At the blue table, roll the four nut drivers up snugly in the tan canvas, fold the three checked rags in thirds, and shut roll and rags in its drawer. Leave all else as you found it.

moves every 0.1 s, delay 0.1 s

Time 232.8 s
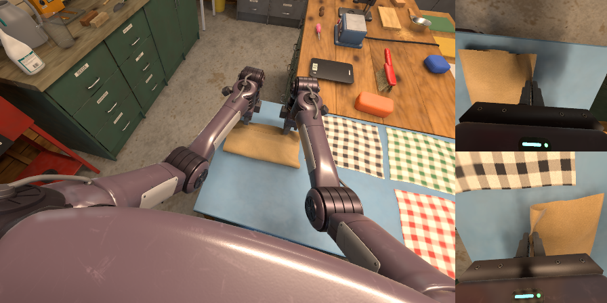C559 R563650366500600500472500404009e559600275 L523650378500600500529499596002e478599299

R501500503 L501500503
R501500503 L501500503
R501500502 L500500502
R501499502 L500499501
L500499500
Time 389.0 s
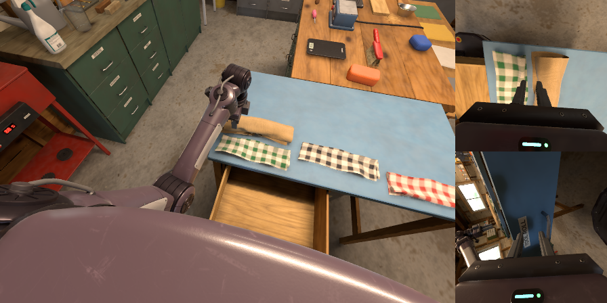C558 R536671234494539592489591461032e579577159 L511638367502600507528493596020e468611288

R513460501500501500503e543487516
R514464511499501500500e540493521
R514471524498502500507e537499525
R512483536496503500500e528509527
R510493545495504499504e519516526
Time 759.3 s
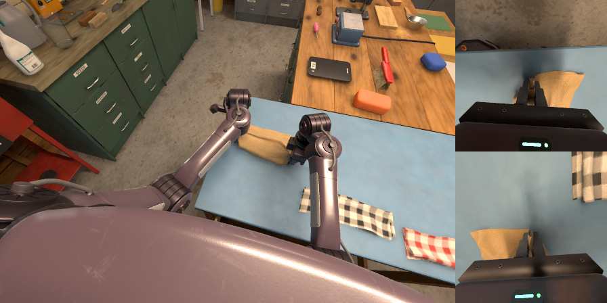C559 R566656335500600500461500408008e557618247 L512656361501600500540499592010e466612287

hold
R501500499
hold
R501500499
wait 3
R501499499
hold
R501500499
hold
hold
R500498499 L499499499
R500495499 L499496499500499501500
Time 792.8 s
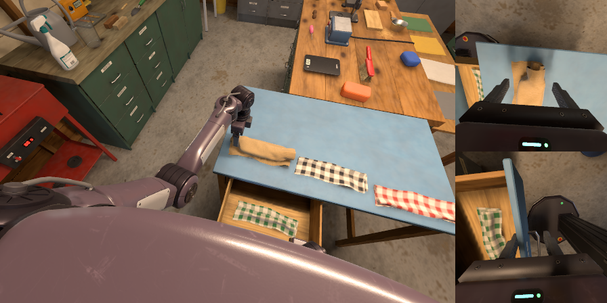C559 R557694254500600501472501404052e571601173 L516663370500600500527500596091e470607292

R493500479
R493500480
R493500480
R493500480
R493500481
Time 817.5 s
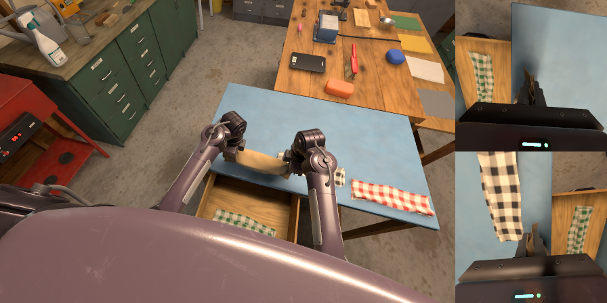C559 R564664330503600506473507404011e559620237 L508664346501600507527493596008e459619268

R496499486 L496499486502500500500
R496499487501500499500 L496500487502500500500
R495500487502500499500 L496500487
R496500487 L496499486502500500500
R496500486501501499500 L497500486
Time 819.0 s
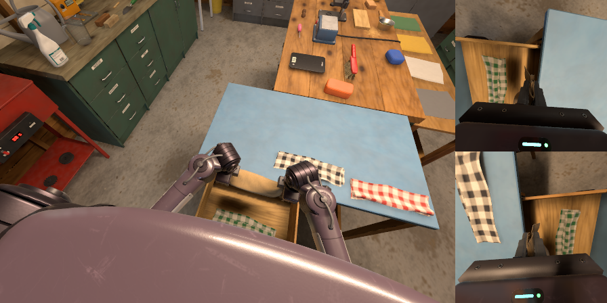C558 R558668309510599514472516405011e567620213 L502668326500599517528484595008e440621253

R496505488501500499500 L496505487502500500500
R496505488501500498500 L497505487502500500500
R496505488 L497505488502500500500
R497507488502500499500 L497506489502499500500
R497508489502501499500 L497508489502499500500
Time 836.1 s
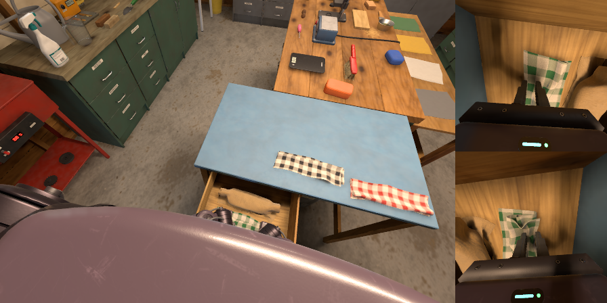C558 R539721275503600508472508404017e578617207 L500721288502600508528492596016e427618259

R501502502 L500501502
R501502502501500500497 L500501502501500500496
R501501502 L500501502
R501501502500499500495 L500501502500500500495
R501501502500500500495 L500502502500500500495
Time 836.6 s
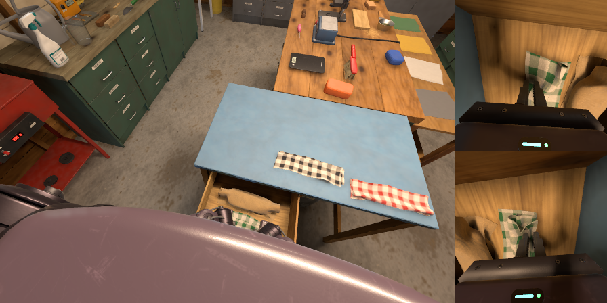C558 R539721276503600508472509404010e578617207 L500720289502600508528492596009e427618259

R501502501500500500500 L500502501
R501502501 L500501502
R501501502 L500501503
R502501502
R501502502 L499502502
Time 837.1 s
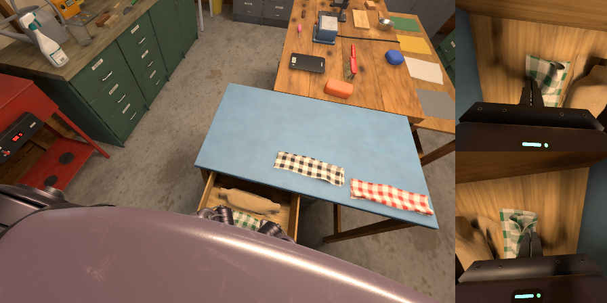C558 R540721277502600508472508404003e578617208 L501720290502600508528492596002e428618259

R501501501 L499502502
hold
R501502500 L499501501
hold
hold
hold
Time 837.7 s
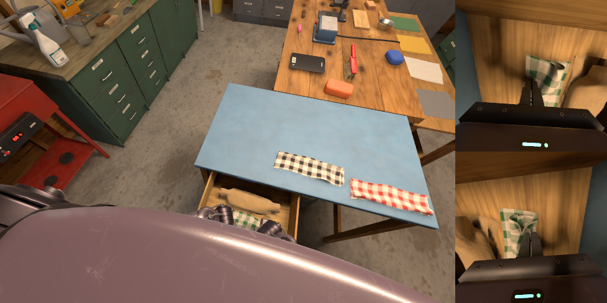C558 R540721278502600508472508404003e578617208 L501720291502600508528492596002e428618259

hold
R501497500 L499498501
R501494500 L499494501
R500492500 L500491500
R501491500 L500491500
R501490500 L499491500
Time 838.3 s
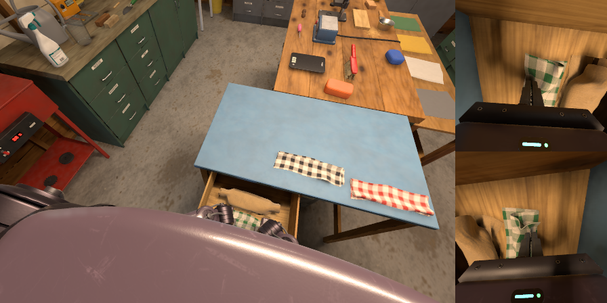C558 R540718278502600508472508404003e578617207 L501718291502600508528492596002e427618258

R500491500 L500491500
R500491501 L500492500
R501491500 L500491500
R500491500 L499491500
R500491500 L500492500
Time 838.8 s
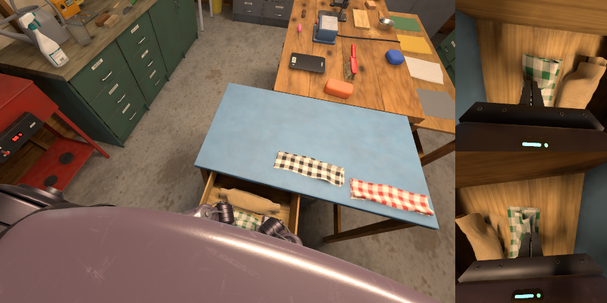C558 R540713278502600508472508404003e579616205 L501713291502600508528492596002e425617258

R501491501 L500492500
R501491501 L500491500
R500491501 L499491501
R500492500 L500492501
L500495499
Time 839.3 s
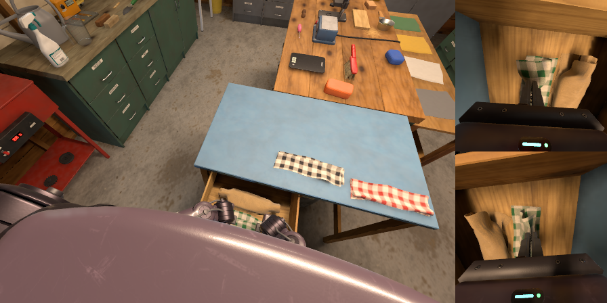C558 R541708279502600508472508404003e580616204 L501708292502600508528492596002e424617257

R500499499
hold
hold
R500494498 L499494499
R500488497 L499488499
R499486496 L498486498
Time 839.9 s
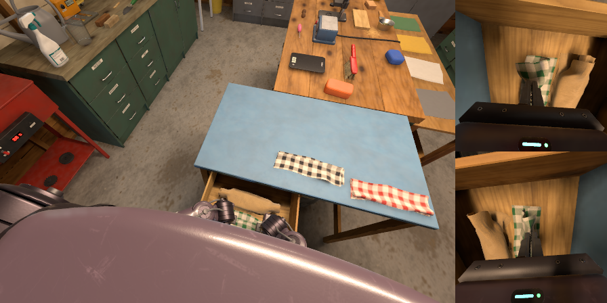C558 R541706279502600508472508404003e580615203 L501706291502600508528492596002e423616256

R499486495 L498487498
R500486495499500500500 L499487497499500500500
R500487496 L498487497
R500487496 L498487497
R499487495 L498487497
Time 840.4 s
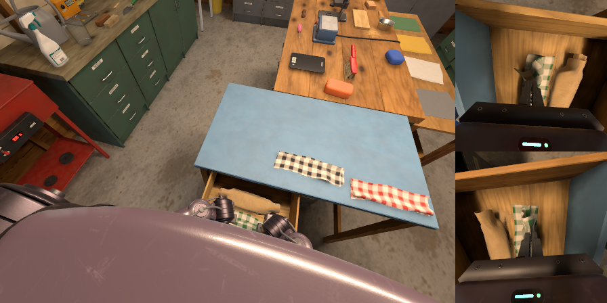C558 R540699277502600507472508404003e581614199 L501699291503600507528492596002e421616253

R499488495 L498488497
R499489496 L498489496
R499489496 L498489496
R500489495 L498489496
R500490495 L498489496501500500500
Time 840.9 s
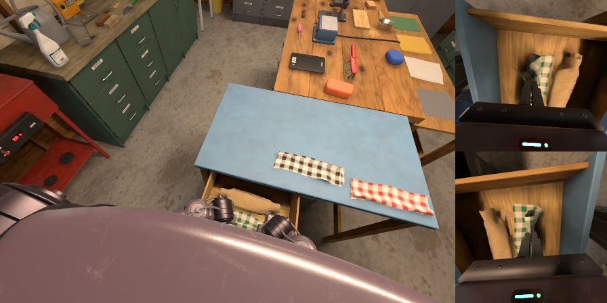C558 R540692275502600507472508404003e582612196 L500692289502600507528493596002e419615250

R499490495 L498489495
R499489495 L498490495
R499489495501501500500 L498490495
R499489495 L498489495
R499490495 L498490496
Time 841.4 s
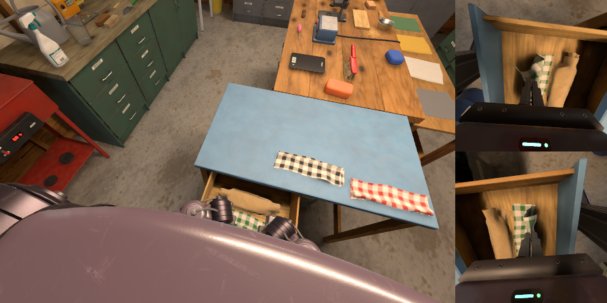C558 R539686273502600508472508404003e583611194 L500686287503600508528492596002e417614248

R500494496 L499494497501500500500
hold
hold
L499500500
hold
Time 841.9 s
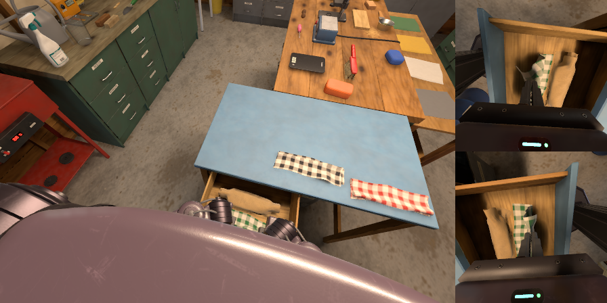C558 R539684272502600508471508405003e584610193 L499684286503600509528491596002e416613248

hold
hold
hold
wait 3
R500496499 L499496499
R500492498 L499492498
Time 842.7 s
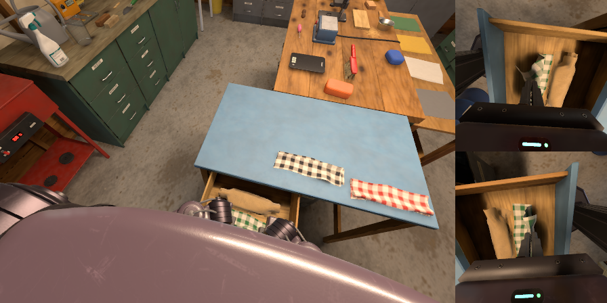C558 R539684272502600508471508405003e584610192 L499684286503600508528491596002e416613248

R499490497 L499490497
R499490497500500499500 L499490497500500501500
R500490497 L499490497
R500491498 L499491497
R499491497 L499491498
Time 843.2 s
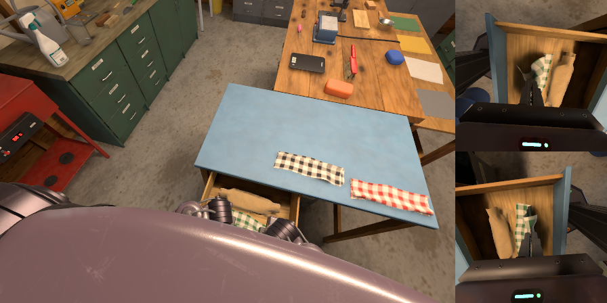C558 R538679271502600508471509405003e585609191 L499679285502600508528491596002e416613246

R499490497 L499490498
R499490497 L499490497
R499491497 L499491497
hold
R500498499 L500498499
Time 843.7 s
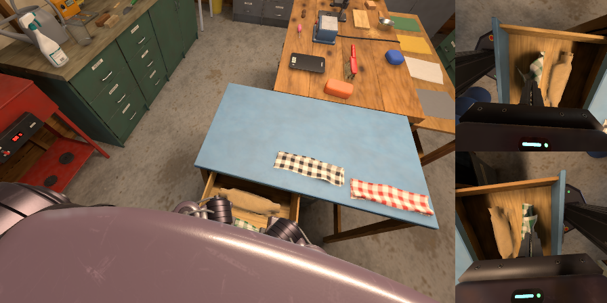C558 R538674270502600508471509405003e585608190 L499674284502600508528491596002e415612243

hold
hold
hold
hold
hold
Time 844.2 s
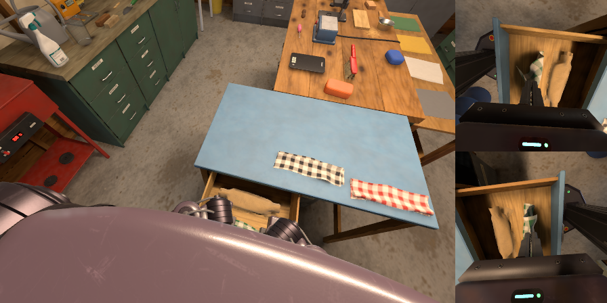C558 R538673270502600508471508405003e585608190 L499673283502600508528491596002e416612243

R501494504501500500500 L500493504501500500500
R503489510502500499500 L502487508502500499500
R504488512502500499500 L503485509502500499500
R504488513 L502485510502500500500
R503488512502500500500 L502485510502500500500
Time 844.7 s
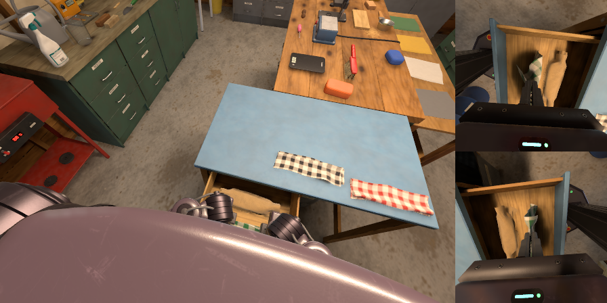C558 R539670273503599510472510405003e583609191 L499670286503599510528489595002e417613243

R503488512502500499500 L502486510502500500500
R504490513 L503488511
R505492513501500499500 L503490513501500500500
R505494514 L504493513501500499500
R504496514501500500500 L504496513
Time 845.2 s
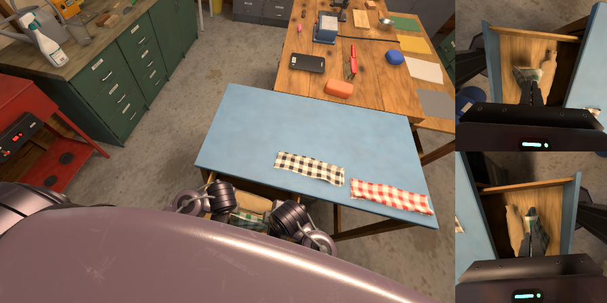C558 R541664281504599513472513405003e577612193 L501662293503599513528487595002e423615241

R504498513 L503497514
R504498513 L503498514
R504498514 L504498514
R504499514 L504499514
R504501511 L503501510
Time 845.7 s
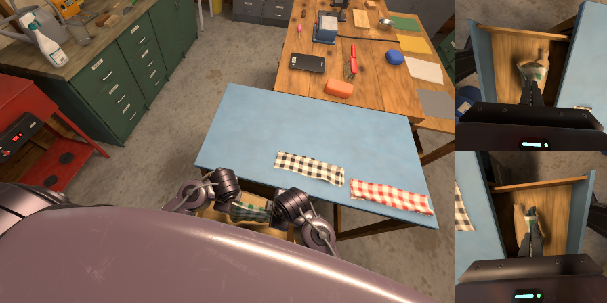C558 R544663290504599513472514405003e570616197 L504660301504599513528486595002e430618241

R502502507 L501502507
R500504501 L500503502
R500505497 L499505497
R500505496 L498506496
R499506495 L498506496
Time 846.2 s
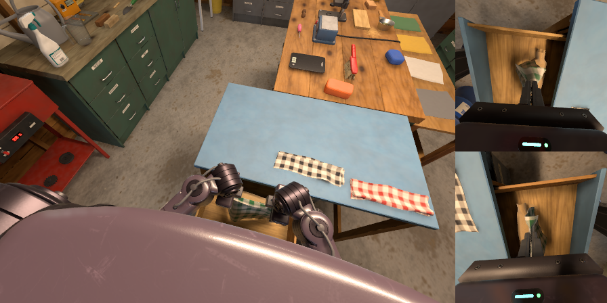C558 R545664293504599513472514405003e569617199 L505662304504599513528486595002e432618243

R498507493 L498507493
R497508491499500500500 L497508490
R497508489 L496508489499500501500
R497508489499500500500 L496508490
R497508489 L497508489
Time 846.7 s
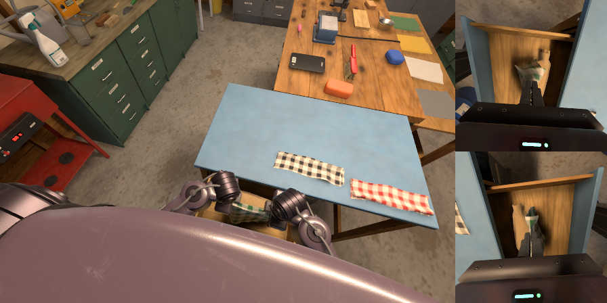C558 R544669289503599512472513405003e572615197 L504667301504599513528487595002e428617243

R497508489 L497508489499500500500
R497508489499500500500 L496508490
R497508489 L496508489
R497508489 L497508489
R497508489499500500500 L497507489499500500500
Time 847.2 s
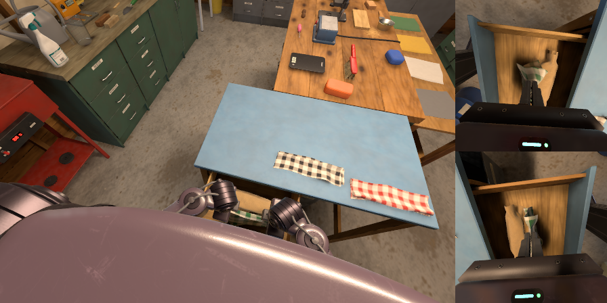C558 R542673283503599511472511405003e576614195 L502671295503599511528488595002e423616244

R497508489 L496507489
R497508489 L496508489499500501500
R497507489499500501500 L496508489
R498507489 L497508489499500500500
R497507488 L497507489
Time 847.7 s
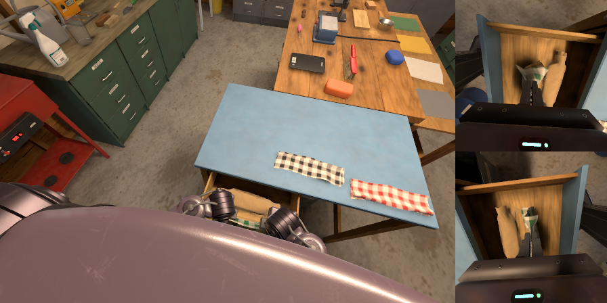C558 R540678278503599510472510404003e580612193 L500676290502599510528490596002e419614245

R497507488499500500500 L496507488
R497507489 L496506489499500501500
R497506489 L496506489
R498505489 L497505489
R497505489499500500500 L497505490
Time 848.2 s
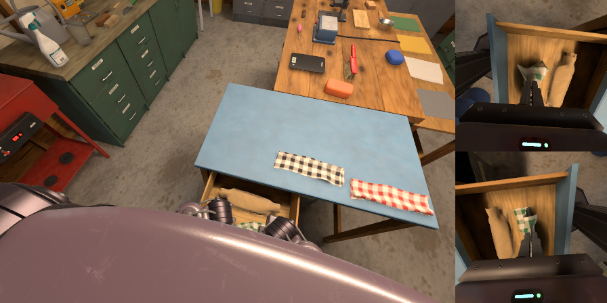C558 R539682273502600508472508404003e584610192 L499680284502600508528492596002e415612246

R497505489 L496505490
R497505489 L496504490499500500500
R497504489 L497504489
R498504490 L497504490
R499502494 L498502494
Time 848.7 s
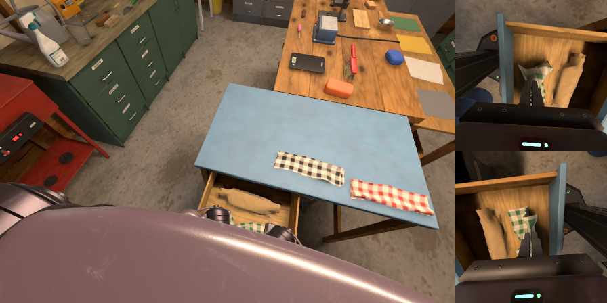C558 R537685266502600507472507404003e588608192 L497683278502600507528493596002e412611249

hold
hold
hold
hold
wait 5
R500491503 L500491503501500500500
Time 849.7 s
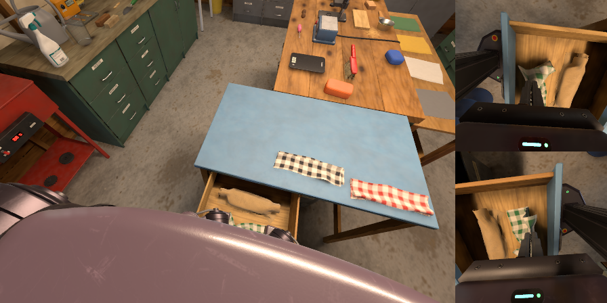C558 R537686265502600507472507404003e589607193 L497683277502600507528493596002e411610250

R501482507501500499500 L501483507502500499500
R502479508502500499500 L501481509503500499500
R502479509503500499500 L501481509
R502479508503500499500 L501481509502500500500
R502480508 L501481508503500500500
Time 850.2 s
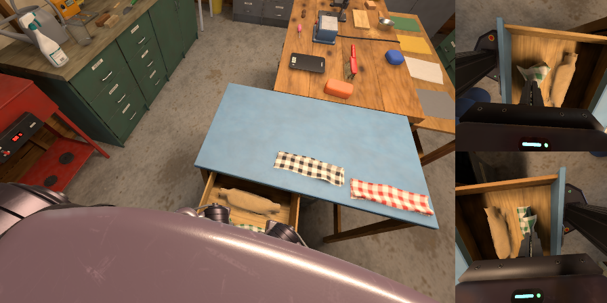C558 R537677269503599510472510405003e590607193 L497676281503599510528490595002e411610248

R501480509502500499500 L501481509503500500500
R501480509503500499500 L501482509502500499500
R502480511503500499500 L502483510502500499500
R502481512502500499500 L502483512503500499500
R502483514 L501485515
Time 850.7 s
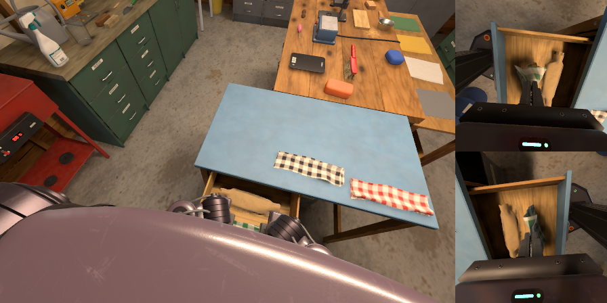C558 R538666275504599515472515405003e589608194 L499666286504599514528485595002e412611246

R502485517502501500500 L501486517502500500500
R502488519 L502488519
R502491521500500499500 L502491521
R502493522 L501494522
R502494523 L501495523
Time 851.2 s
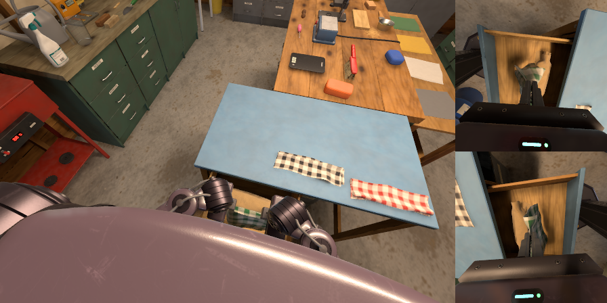C558 R540659285505599516472517406003e580613197 L500659297505598517528483594002e420614242

R502496522 L502495523
R502496522 L502495522
R503495523 L502494523
R502495523 L502495523
R502496523 L502496523
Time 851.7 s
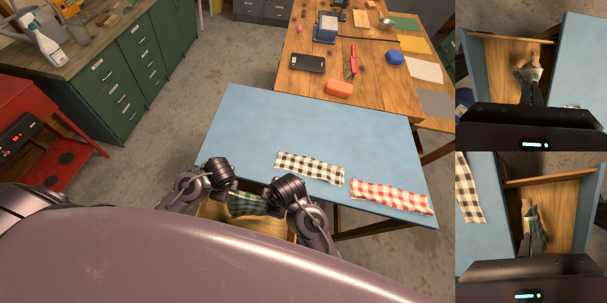C558 R541656298505599516472517405003e570619207 L501656310505599517528483594002e433618242

R502497523 L501497523
R502499522 L502499523
R503501521 L503501522500500500500
R503503519500500500500 L502503519499500500500
R502505516499500501500 L502505516
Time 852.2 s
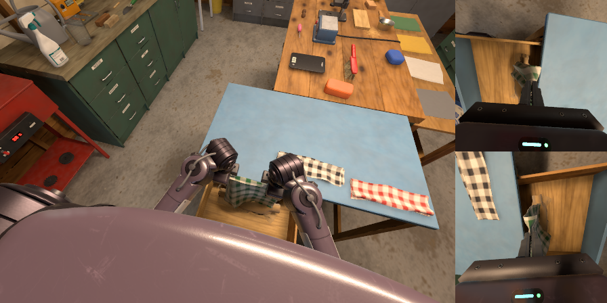C558 R542655311505599516472517405003e565621218 L502655323505599516528483595002e443621247

R502506514498500501500 L502506514499500501500
R502507513 L502507513498500501500
R503509513499500500500 L502509513
R503509513498500500500 L502509512499500501500
R502509512498500501500 L502509512498500501500
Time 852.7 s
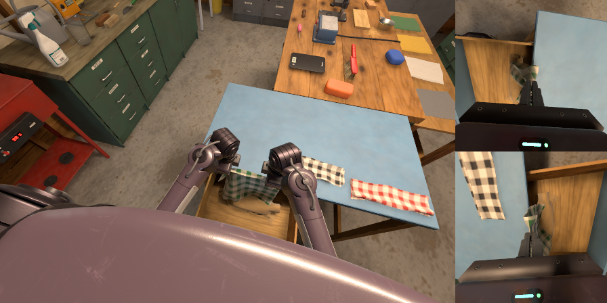C558 R544660320504599513472514405003e561621226 L504660331504599513528486595002e449621253

R502510512499500501500 L502510513
R503510512499500500500 L502510512499500500500
R503509512498500500500 L502509512498500501500
R503509512 L502509513498500501500
R503509513499500501500 L502509513
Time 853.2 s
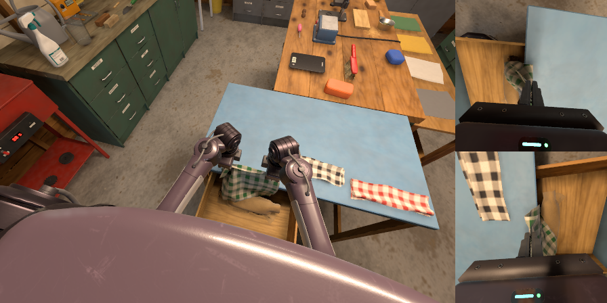C559 R545665326503600510472510405003e559621233 L505665338503599510528490595002e454621260

R503508513498500500500 L503508512499500500500
R503506512498500500500 L502506513498500500500
R503504512 L502504512
R503503511 L503503511500500501500
R504502510499500500500 L503502511500500501500
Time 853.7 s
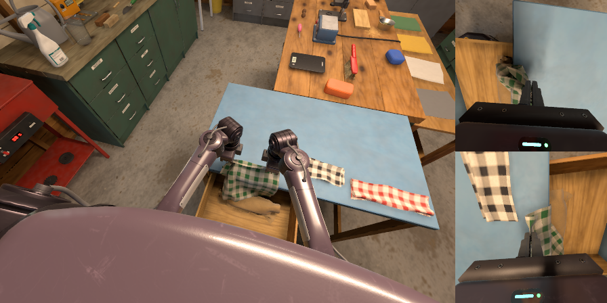C559 R547670335502600506472506404003e557619241 L507670346502600506528494596002e458620266

R503501510 L503501510499500500500
R502500506 L502501505
hold
hold
hold
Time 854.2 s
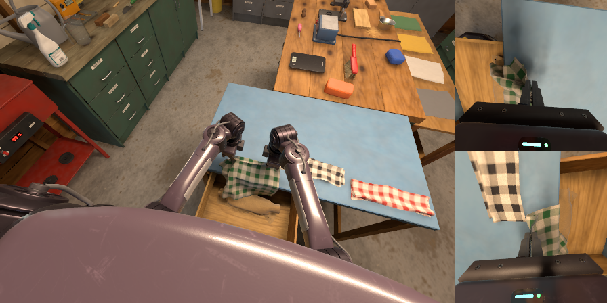C559 R548671339501600505472505404003e557618246 L508671350502600505528495596002e460619271

hold
hold
hold
hold
hold
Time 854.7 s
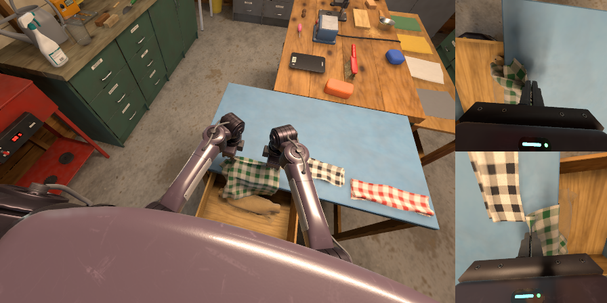C559 R548671339502600505472505404003e557618246 L508671350502600505528495596002e460619271

R501500499
R501500499
hold
hold
B500504500
B500514500
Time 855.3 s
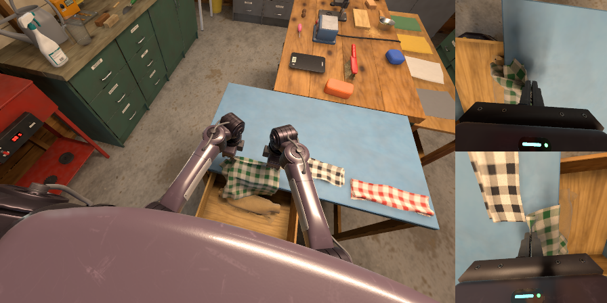C559 R548671339502600505472505404003e557618246 L508671350502600505528495596002e460619271

B500526499
B500531499
B500524500
B501511501
B508505500
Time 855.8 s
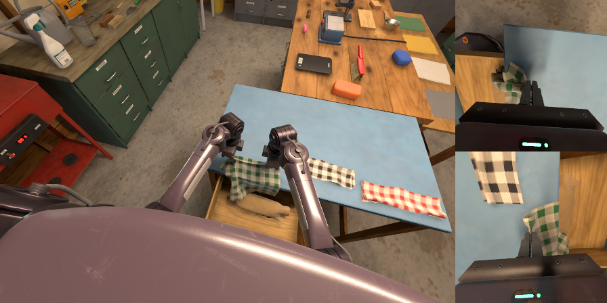C559 R548671339502600505472505404003e559618246 L508671350502600505528495596002e461619270

B519508500
B530514499
B535519500
B535520500
B528517501
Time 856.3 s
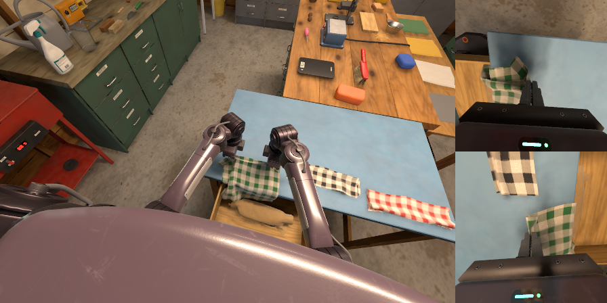C558 R547671341501600505472505404003e554618252 L507671352501600505528495596002e457619277

B517510500
hold
hold
hold
hold
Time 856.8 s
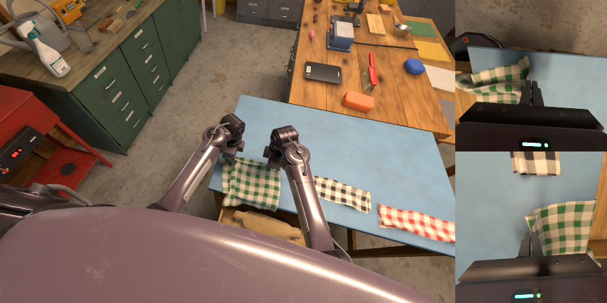C559 R548671338502600505472505404003e558618244 L508671349502600505528495596002e460619269

hold
hold
hold
hold
hold
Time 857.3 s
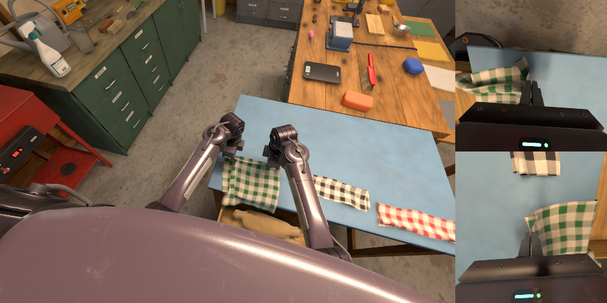C559 R548671339502600505472505404003e558618245 L508671350502600505528495596002e460619270

hold
hold
hold
hold
hold
